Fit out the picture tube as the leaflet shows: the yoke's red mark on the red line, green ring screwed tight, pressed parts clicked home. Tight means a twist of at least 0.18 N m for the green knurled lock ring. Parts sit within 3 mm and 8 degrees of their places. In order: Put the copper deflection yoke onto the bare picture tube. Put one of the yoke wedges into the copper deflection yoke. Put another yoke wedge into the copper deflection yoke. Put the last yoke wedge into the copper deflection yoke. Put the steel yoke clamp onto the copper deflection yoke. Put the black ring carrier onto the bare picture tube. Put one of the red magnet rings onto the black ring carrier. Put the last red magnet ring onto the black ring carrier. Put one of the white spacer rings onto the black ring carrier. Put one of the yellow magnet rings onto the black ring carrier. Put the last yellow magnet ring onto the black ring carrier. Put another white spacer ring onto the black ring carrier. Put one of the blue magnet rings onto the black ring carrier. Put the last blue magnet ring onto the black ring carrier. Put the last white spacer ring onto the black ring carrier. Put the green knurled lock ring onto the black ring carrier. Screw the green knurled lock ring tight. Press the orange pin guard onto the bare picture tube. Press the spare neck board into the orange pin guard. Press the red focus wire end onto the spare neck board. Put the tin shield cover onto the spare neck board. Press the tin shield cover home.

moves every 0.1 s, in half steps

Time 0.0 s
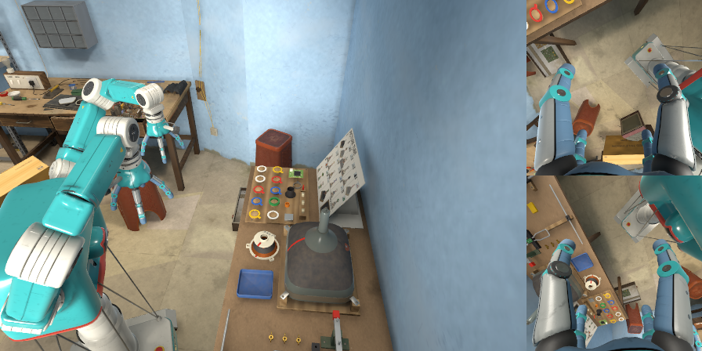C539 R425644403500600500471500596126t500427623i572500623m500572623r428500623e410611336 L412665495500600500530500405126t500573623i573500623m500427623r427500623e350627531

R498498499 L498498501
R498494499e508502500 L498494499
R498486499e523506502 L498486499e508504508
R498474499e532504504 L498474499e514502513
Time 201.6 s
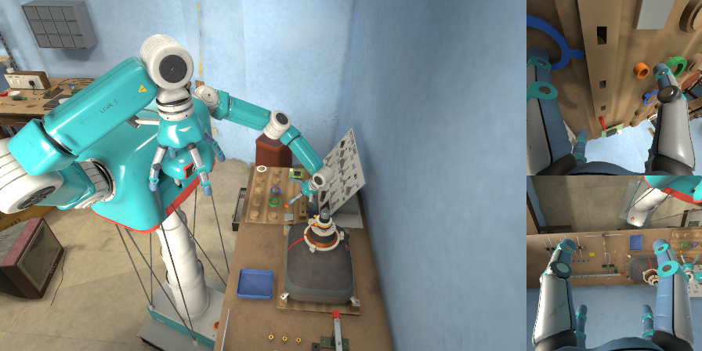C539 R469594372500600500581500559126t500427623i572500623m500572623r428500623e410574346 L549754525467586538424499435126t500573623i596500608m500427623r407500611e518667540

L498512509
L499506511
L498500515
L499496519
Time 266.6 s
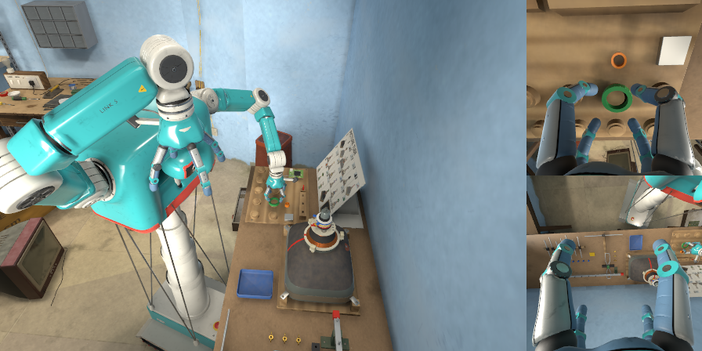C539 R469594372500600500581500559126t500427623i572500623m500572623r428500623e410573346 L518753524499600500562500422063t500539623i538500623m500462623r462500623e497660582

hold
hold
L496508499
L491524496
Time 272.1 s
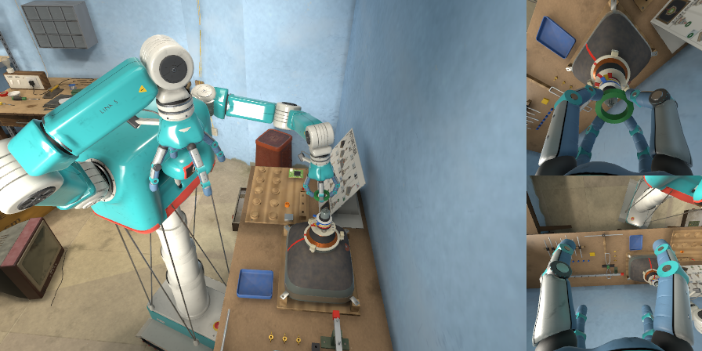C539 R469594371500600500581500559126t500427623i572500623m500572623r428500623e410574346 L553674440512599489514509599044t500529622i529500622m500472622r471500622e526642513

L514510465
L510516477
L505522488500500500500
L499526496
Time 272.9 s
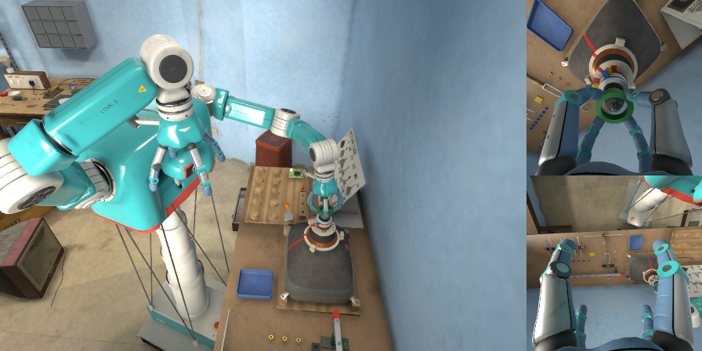C539 R469594372500600500581500559126t500427623i572500623m500572623r428500623e410574346 L555685434512599489512510599044t500529622i529500622m500472622r471500622e525646508

L498516501
hold
hold
hold
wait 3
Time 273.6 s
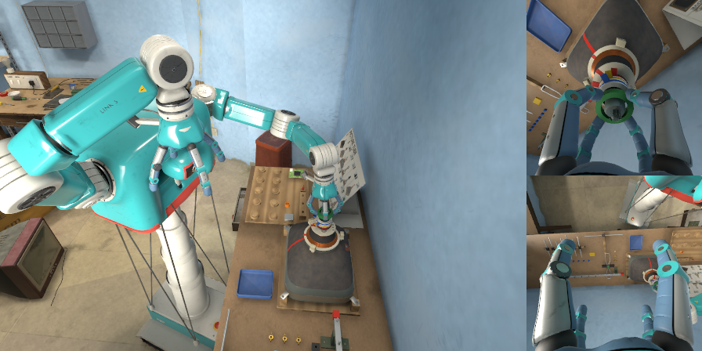C539 R469594372500600500581500559126t500427623i572500623m500572623r428500623e410574346 L555688434512599488512510599044t500529622i529500622m500472622r471500622e525647508

hold
L497498503
L497502503
L497506503
L497504503
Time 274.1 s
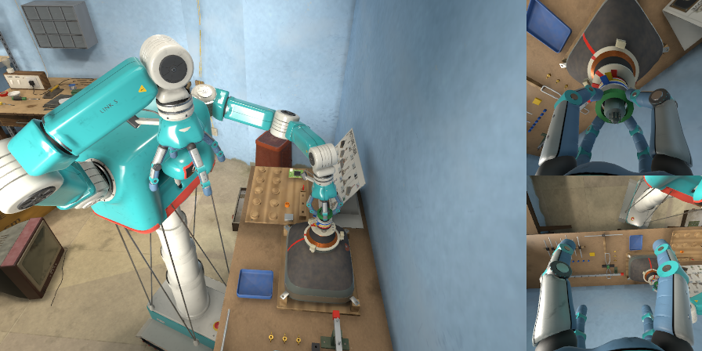C539 R469594372500600500581500559126t500427623i572500623m500572623r428500623e410574346 L555689435512599488512510599044t500529622i529500622m500472622r471500622e524648509

L498502501
L499500498
L501498498
L501498498505500505500
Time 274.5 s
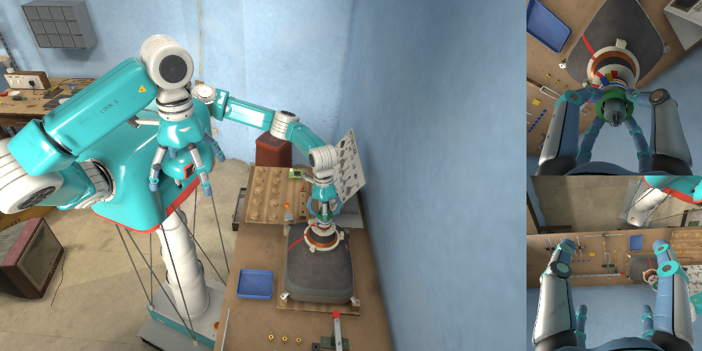C539 R469594372500600500581500559126t500427623i572500623m500572623r428500623e410574346 L555689434512599488512510599044t500529622i529500622m500472622r471500622e524648508

L501498498511500512500
L501500498515500517500m501524490
L501502498515500517500
L500502500509500510500
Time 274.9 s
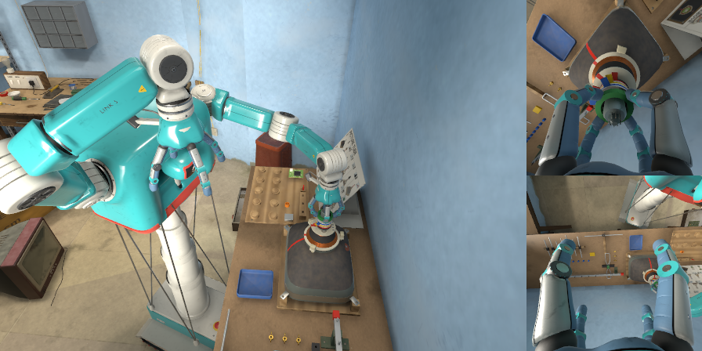C539 R469594371500600500581500559126t500427623i572500623m500572623r428500623e410574346 L556690434501600498512501599044t500529622i529500622m500472622r471500622e523645499

L499500502503500503500
hold
hold
L498498501
hold
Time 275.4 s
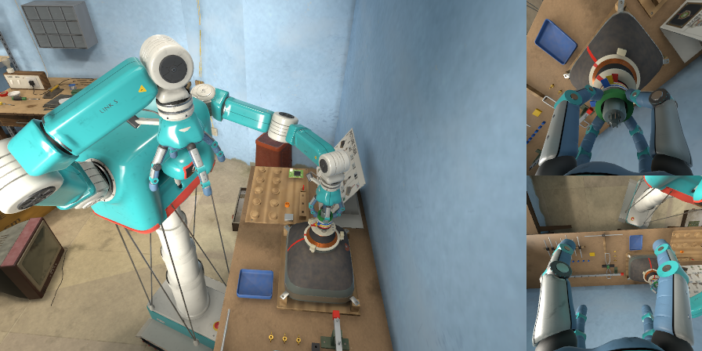C539 R469594372500600500581500559126t500427623i572500623m500572623r428500623e410574346 L556691434499600500512500599044t500529622i529500622m500472622r471500622e522644498

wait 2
L498508501t500479491i469500484m501530486r530500485
L498514501500506500500t500468481i456500468m501543470r542500469
L498516501501534502500t500465477i454500463m501546465r545500464
L498514501501566502500i454500463m501546465
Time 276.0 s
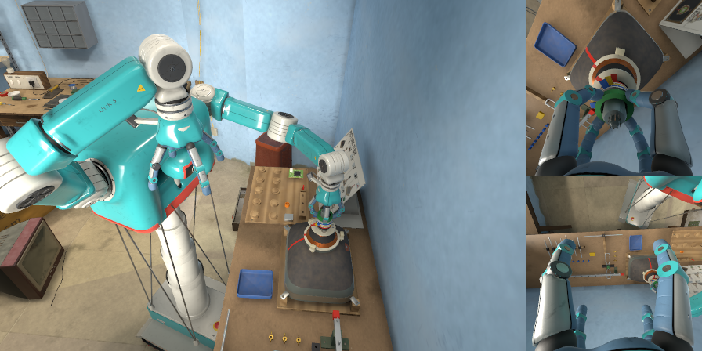C539 R468594372500600500581500559126t500427623i572500623m500572623r428500623e410574346 L556691434500600500522501598043t500528622i528500622m500472622r472500621e522644498

L498514501501594502500m501546465r545500465
L498514501500612500500m501546465
L498514501500618500500
L498514501501620502500
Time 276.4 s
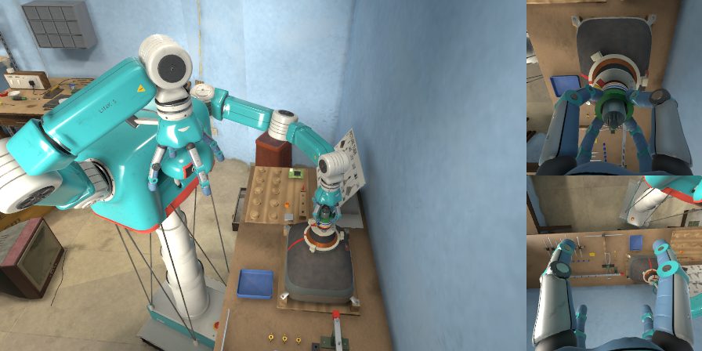C539 R468594372500600500581500559126t500427623i572500623m500572623r428500623e410574346 L556691434500600500584500554043t500528621i528500622m500472622r472500621e523643499

L498514501501620502500
L498514501501620502500
L499514502501618502500
L499512502498620501500
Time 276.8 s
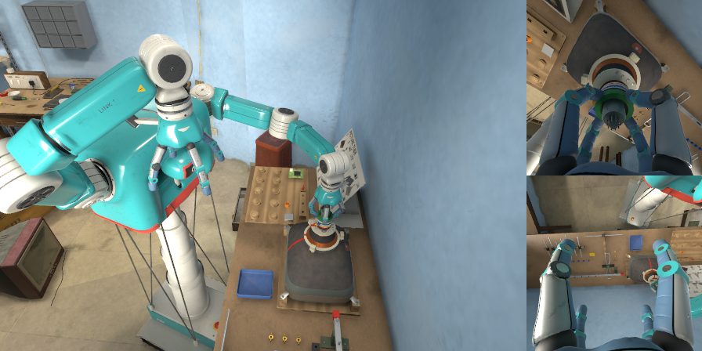C539 R468594372500600500581500559126t500427623i572500623m500572623r428500623e410574346 L556691434499600500595501468042t500528621i528500622m500472622r472500621e523641499

L499514502498620501500
L499514502501620502500e498508499
L499512502501620502500e498510499
L499514502501618502500
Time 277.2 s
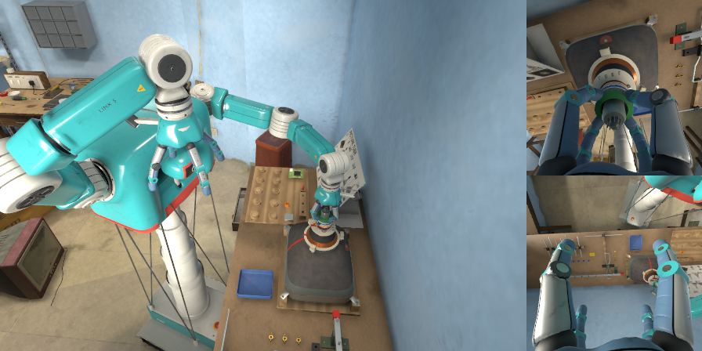C539 R468594372500600500581500559126t500427623i572500623m500572623r428500623e410574346 L556691434499600500534500406042t500528621i528500622m500472622r472500621e523640499

L499512502500618500500
L499512502498618501500
L499514502499618502500
L499512502501620502500
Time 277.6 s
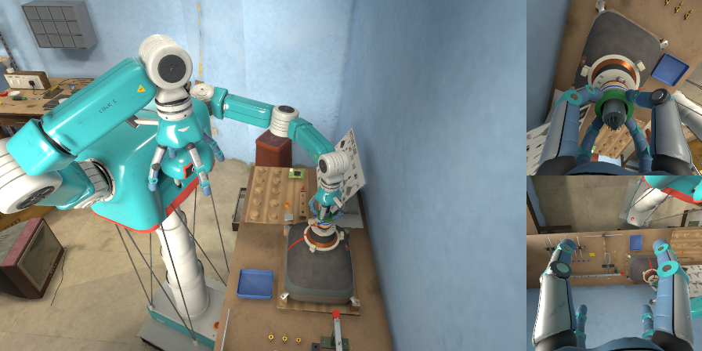C539 R468594372500600500581500559126t500427623i572500623m500572623r428500623e410574346 L556691434500600499449499414043t500528621i528500622m500472622r472500621e524639500

L499512502501620502500
L499512502501618502500
L499512502501618502500
L498512501501620502500
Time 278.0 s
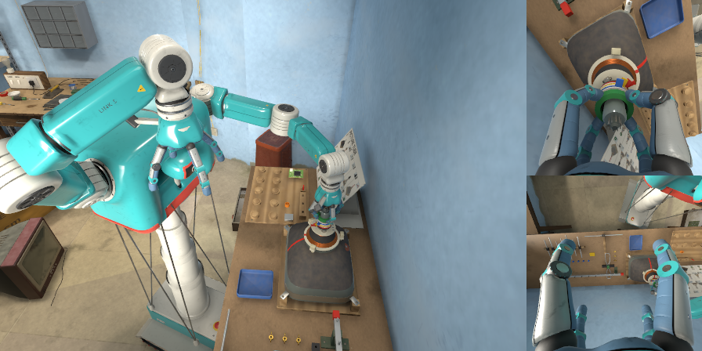C539 R468594372500600500581500559126t500427623i572500623m500572623r428500623e410574346 L556691434500600500401500486043t500528621i528500622m500472622r472500621e524638499

L498512501501620502500
L498512501499616502500
L498512501499602502500
L498512501500584500500
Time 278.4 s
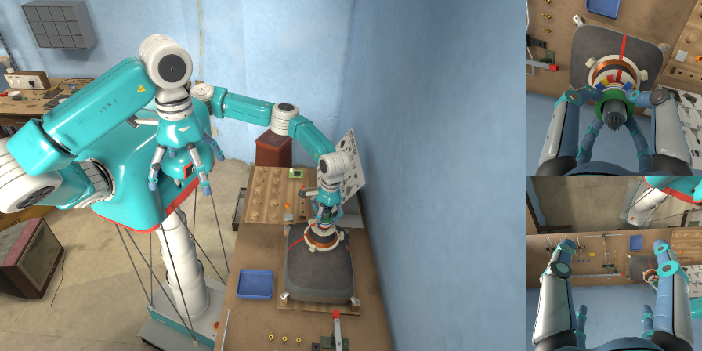C539 R468594372500600500581500559126t500427623i572500623m500572623r428500623e410574346 L556691434499600499424500564043t500528621i528500622m500472622r472500621e524637500

L498506501502550499500
L498500501502518501500
L498500501501504502500
hold
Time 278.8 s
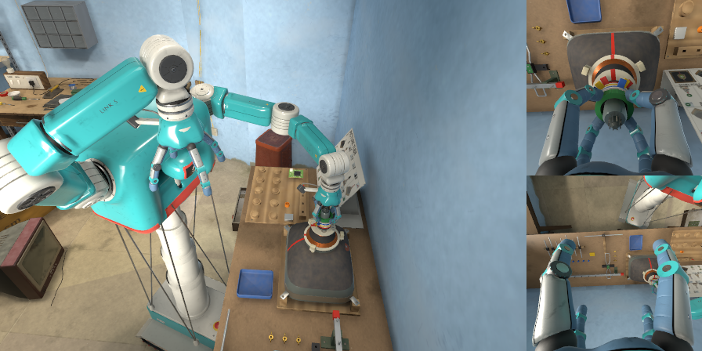C539 R469594371500600500581500559126t500427623i572500623m500572623r428500623e410574346 L556691434499600500440500580043t500528621i528500622m500472622r472500621e524636500

hold
L498496501m501546464
hold
hold
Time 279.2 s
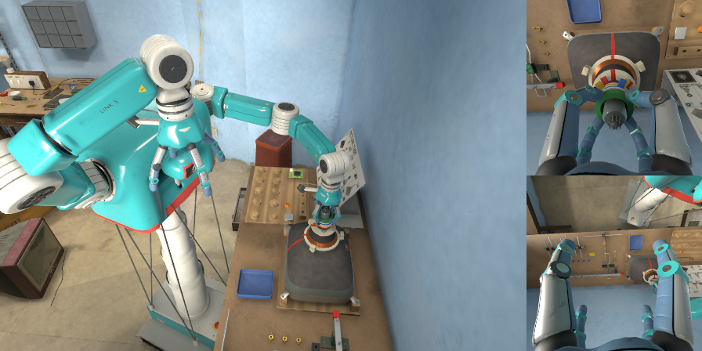C539 R469594372500600500581500559126t500427623i572500623m500572623r428500623e410574346 L556691434499600500440500580043t500528621i528500622m500472622r472500621e524636500

hold
Lt500477489i467500482m501533482r532500483
Lt500496499i493500499m500507499r507500499
Lt500501500i501500500m500499500r499500500
Lt500502500i502500500m500498500r498500500
Lt500503500i503500500m500497500r498500500
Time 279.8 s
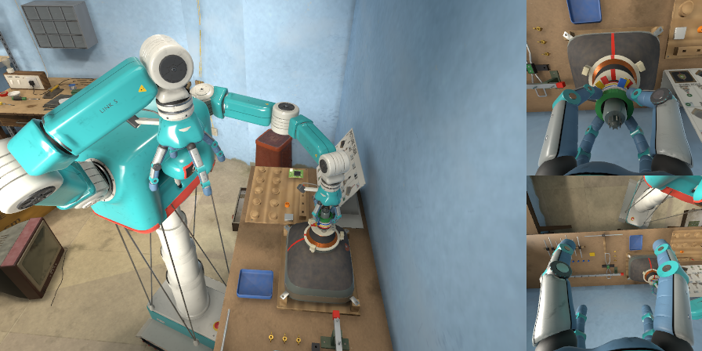C539 R469594372500600500581500559126t500427623i572500623m500572623r428500623e410574346 L556691434499600500440500580048t500531622i531500622m500470622r469500622e524636499

Lr498500500
Li502500500m500498500
Li501500500
Lt500501500i503500500m500497500r498500500
Lt500502501m500497501r497500501
L498496501500484500500t500503501i503500501m500497501r497500501
